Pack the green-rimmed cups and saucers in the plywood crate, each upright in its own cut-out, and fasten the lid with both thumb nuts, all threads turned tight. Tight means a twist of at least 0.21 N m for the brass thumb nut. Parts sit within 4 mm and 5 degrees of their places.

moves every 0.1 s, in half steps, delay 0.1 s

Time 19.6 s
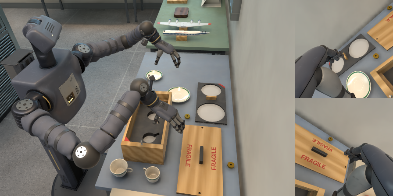C541 R514697431500600500596500471096t515488623i521606624m504606625r487607622l472604602e440679382 L518690534500600500404500529096t515512623i521394624m504394625r487393622l472396602e460686598

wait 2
Li501500500r500511501l500502501
Li502500500m501500500r500542494l502524507
Li502500500m502500500r502563467l506554496
Lr503549448l507560468
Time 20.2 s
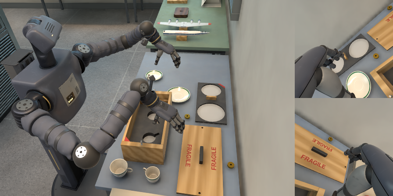C541 R514697431500600500596500471096t515488623i521606624m504606625r487607622l472604602e440679382 L518690534500600500404500529096t515512623i523395624m505394625r487425619l473413608e460686598

Lr502521458l504536455
Ll501510466
Ll500499487
Lr500500498l501500497
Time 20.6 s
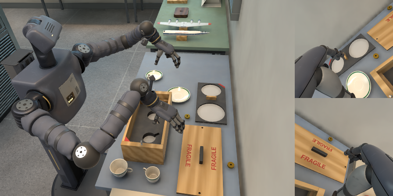C541 R514697431500600500596500471096t515488623i521606624m504606625r487607622l472604602e440679382 L518690534500600500404500529096t515512623i523394624m506394625r490461570l478462564e460686598

Lr500500498l501500498
Ri501500500r500489501l500498501 Lr500500498
Ri502500500m501500500r500458494l502476507 Lr500500498
Rm502500500r502437467l506446496 Ll500500499
Rm502500500r503451448l507440468 Lr500499499l500499499
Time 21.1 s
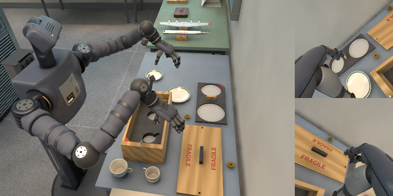C541 R514697431500600500596500471096t515488623i522605624m504606625r487588622l472596606e440679382 L518690534500600500404500529096t515512623i523394624m506394625r490461568l479462561e460686598

Ri501500500l505464455 Lr500499499
Rl501490466
Rl500501485
Rt500501500i500498501m500499500r500501495l500501494
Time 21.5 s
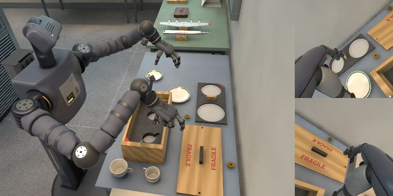C541 R514697431500600500596500471096t515488623i524605624m506606625r490539571l479538566e440679382 L518690534500600500404500529096t515512623i523394624m506394625r490460567l479461560e460686598

R495506488500492500500t500504501i500496501m500498500
R485514469500482500500t500512503i500491502m500494501r500500496l501500497
R475524443500466500500t500501501i500499500m500498500r500500499l501500500
R465536419500450500500m500499500
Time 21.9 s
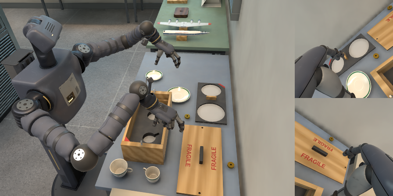C541 R513699428500600500597500477094t515493624i524600626m506604626r490540566l479539559e437680379 L518690534500600500404500529096t515512623i523394624m506394625r490460567l479461560e460686598

R458544410500442500500i500504499l500500501
R454546413502440501500
R451546423502438501500
R450544433500436500500
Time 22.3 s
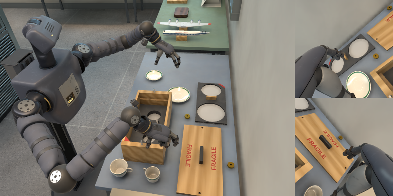C541 R504708410500600500598500518096t515491624i524602625m506603626r490540566l479539560e418687363 L518690534500600500404500529096t515512623i523394624m506394625r490460567l479461560e460686598

R447546448500436500500
R443546462500438500500
R439546478500438500500
R436546492500436500500
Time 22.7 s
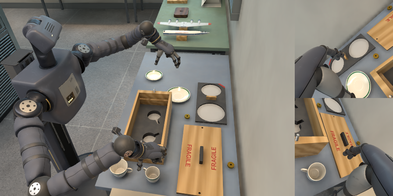C541 R492718398500600500580500561096t515491624i524603625m506603626r490540566l479539560e403691356 L518690534500600500404500529096t515512623i523394624m506394625r490460567l479461560e460686598

R432546508500436500500e470510492
R428546522500438500500e475510495
R425546536500438500500e482514499
R423546549500436500500
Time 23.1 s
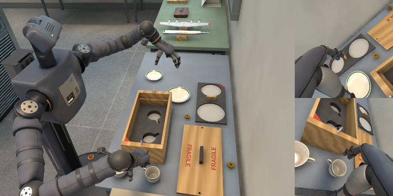C541 R478728400500600500543500590096t515491624i524603625m506603626r490540566l479539560e396694354 L518690534500600500404500529096t515512623i523394624m506394625r490460567l479461560e460686598

R422544558499438502500
R423544560499442502500
R436536554500452500500
R455524539502464501500
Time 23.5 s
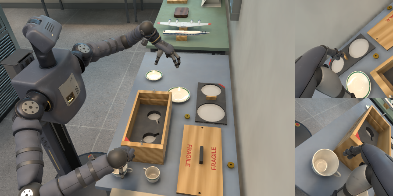C541 R461738411500600500498500600096t515491624i524603625m506603626r490540566l479539560e394698355 L518690534500600500404500529096t515512623i523394624m506394625r490460567l479461560e460686598

R474514522501480503500
R491506509
R499500502500498500500
R500500500
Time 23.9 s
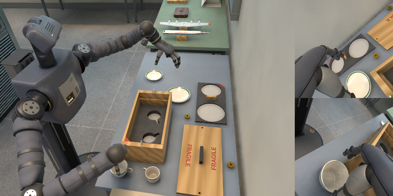C541 R454741417500600500481500598096t515491624i524603625m506603626r490540566l479539560e394701356 L518690534500600500404500529096t515512623i523394624m506394625r490460567l479461560e460686598

hold
R500514500
R502534501
R502548501
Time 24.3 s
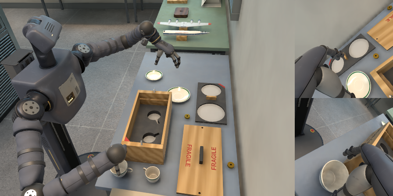C541 R454742417500600500480500598096t515491624i524603625m506603626r490540566l479539560e394701356 L518690534500600500404500529096t515512623i523394624m506394625r490460567l479461560e460686598

R502550501
R500536500
hold
R500502500
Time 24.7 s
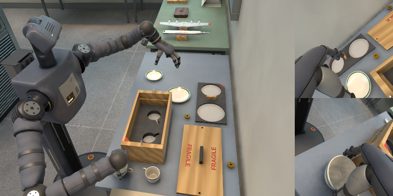C541 R454752417500600500480500598096t515491624i524603625m506603626r490540566l479539560e394705358 L518690534500600500404500529096t515512623i523394624m506394625r490460567l479461560e460686598

hold
Rt500501500i500499500
Rt500506500i500494500m500496499
Ri500494500
Rt500506500i500495500m500495500
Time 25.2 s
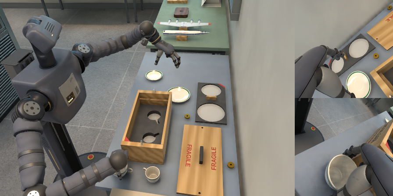C541 R454752417500600500480500598089t515495624i524598625m506600625r490540566l479539560e394705358 L518690534500600500404500529096t515512623i523394624m506394625r490460567l479461560e460686598

Rt500506500i500494500m500494500
Rt500506500i500494500m500494500
Rt500506500i500494500m500495500
Rt500503500i500494500m500495500
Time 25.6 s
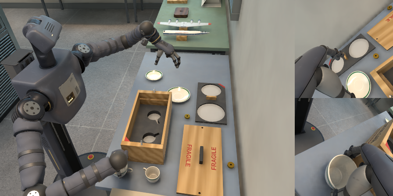C541 R454752417500600500480500598076t515502624i524591625m506593625r490540566l479539560e394705358 L518690534500600500404500529096t515512623i523394624m506394625r490460567l479461560e460686598

Rt500501500i500499500m500495500
Rm500495500
Rt500507501i500497501m500499501
Rt500513501i500494501m500498500r500501498l500501498
Rt500517500i500492500m500495499r500500497l501500497
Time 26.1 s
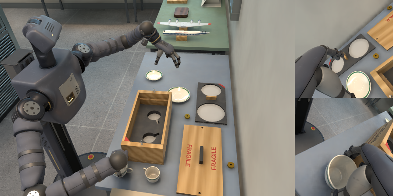C541 R454752417500600500480500598073t515502624i524590625m506590626r490540566l479539560e394705358 L518690534500600500404500529096t515512623i523394624m506394625r490460567l479461560e460686598

R500484500i499491500m500493499r500500497l501500497
R500458500t501514500r500500497l501500497e505480491
R500422500r500500497e509468489
R500392500r500500497l500500498e513462489
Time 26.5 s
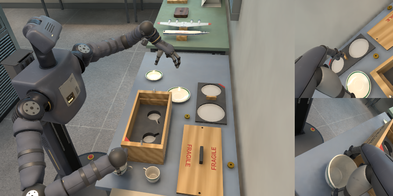C541 R454746417500600500480500598071t515504624i524590625m506590625r490540562l479539556e394703357 L518690534500600500404500529096t515512623i523394624m506394625r490460567l479461560e460686598

R504380509500502500500r500500497l500500498e524462493
R510382524500508500500e537464500
R525396550500516500500r500501498l500501498
R541414578499526502500
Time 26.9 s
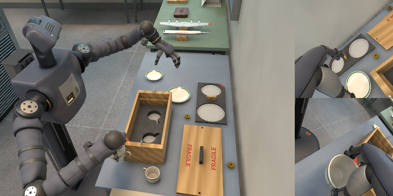C541 R456721421501600500485500599071t515504624i524590625m506590625r491540559l479539553e399695355 L518690534500600500404500529096t515512623i523394624m506394625r490460567l479461560e460686598

R552434600499534502500
R557452612500538500500r499501498l500501499
R560468615503540499500
R559478617503540499500e583482560
